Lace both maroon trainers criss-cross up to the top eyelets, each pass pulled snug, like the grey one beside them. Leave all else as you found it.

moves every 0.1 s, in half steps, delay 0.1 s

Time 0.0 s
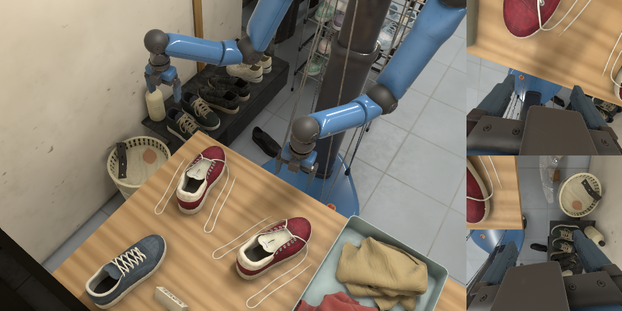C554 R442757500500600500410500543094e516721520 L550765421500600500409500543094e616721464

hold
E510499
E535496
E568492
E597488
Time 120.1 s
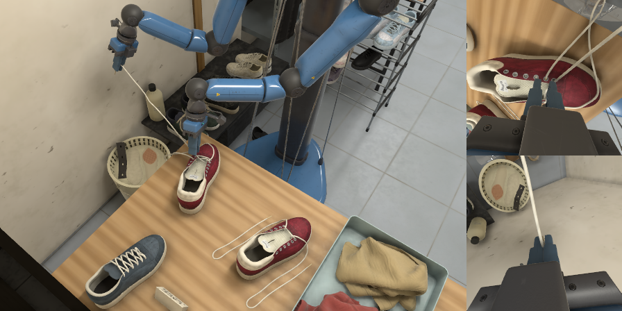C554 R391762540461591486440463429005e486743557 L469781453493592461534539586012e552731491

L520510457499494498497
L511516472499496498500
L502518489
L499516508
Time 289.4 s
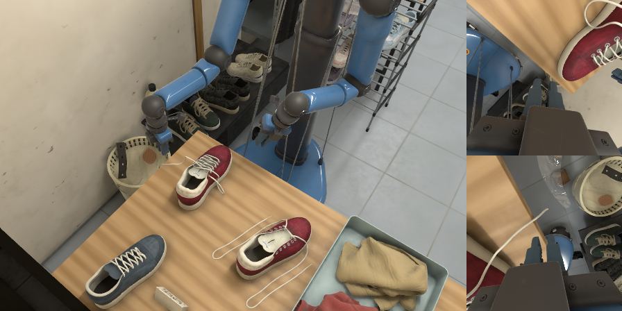C554 R438796467501600500436501577013e487738529 L527778465455589506411455500013e613746510

L502504506501504504500
R498502501500500500500
hold
hold
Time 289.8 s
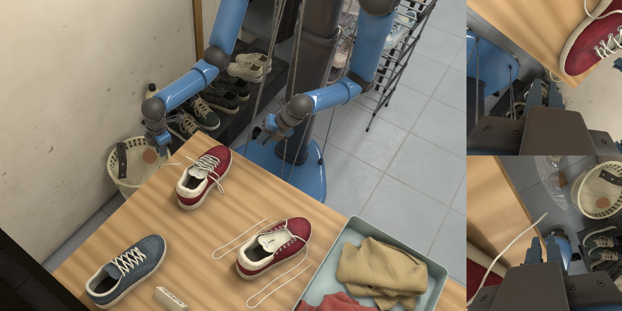C554 R437797466500600500436500577013e487738529 L527779466453588507412453501013e614745511

R494502512486492501504 L502500499
R488506527468482504500
R481512542453476511500
R478514547444472515500
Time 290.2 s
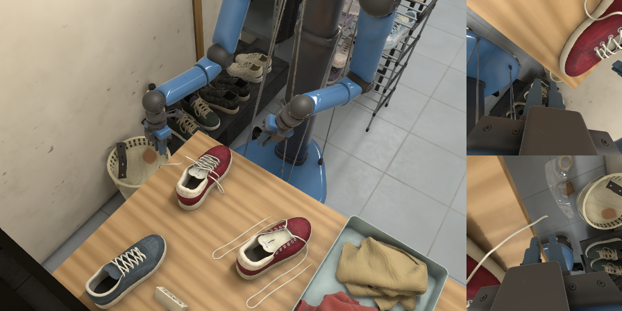C554 R435798471498598479428513568017e493743541 L527779466453588507412453501013e614745511

R480516543442470519500
R485520534443468518500
R494526515447464513500
R499530498450462507500
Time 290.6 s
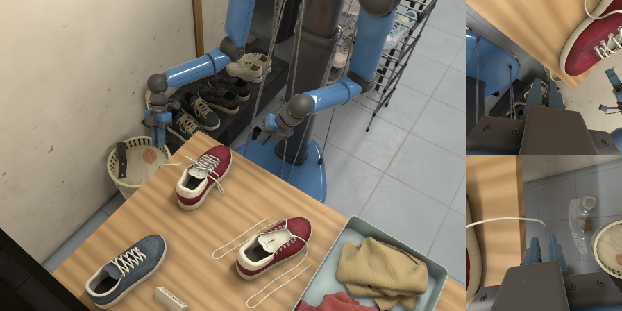C554 R432802479496582443414526543017e501746553 L527779466453588507412453501013e614745511

R504532489449466509500
R508530487447476513500
R508530487449490519500
R508528487452502523500
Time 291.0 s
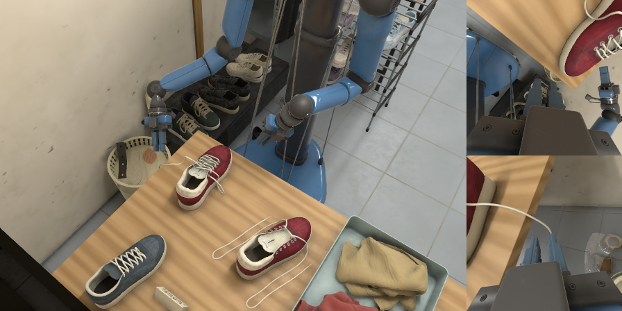C554 R433810476505550414405528511017e497746554 L527779466453588507412453501013e614745511

R507524490464512525500
R506518491474516522500
R504512495487512512500
hold
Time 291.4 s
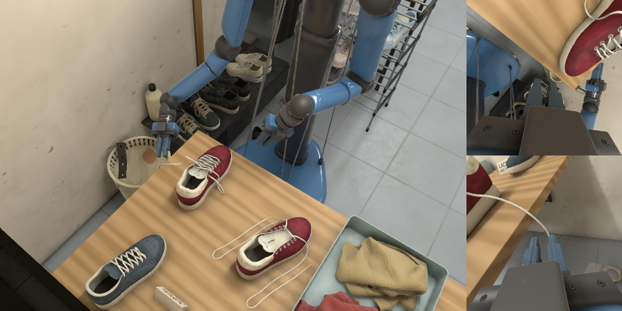C554 R434814474491532406402517515017e497745554 L527779466453588507412453501013e614745511

hold
hold
R495512484500502503500
R492522469498504504500
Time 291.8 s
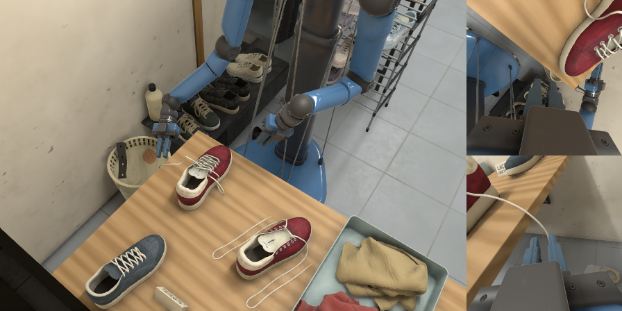C554 R434816473489531406403515516017e495745553 L527779466453588507412453501013e614745511

R492520466498504504500
R494516469501504504500
R496512475
R498506481
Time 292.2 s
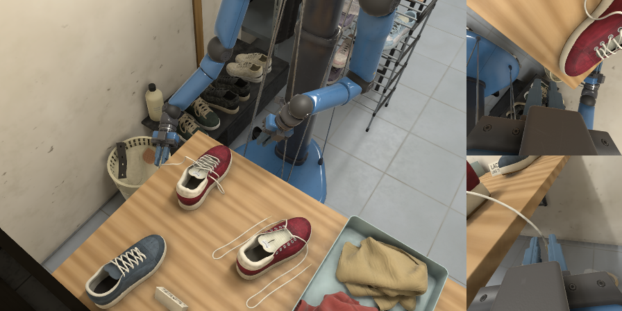C554 R432819467486530406403513519017e490744548 L527779466453588507412453501013e614745511

R500504487
R498502491
hold
hold
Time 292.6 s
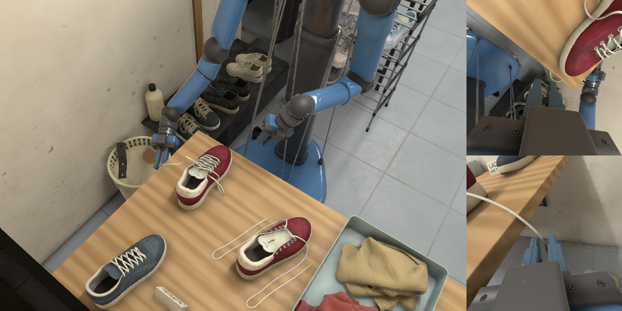C554 R432820464486530406403513519017e486742545 L527779466453588507412453501013e614745511

R501500502500500500483
hold
hold
hold
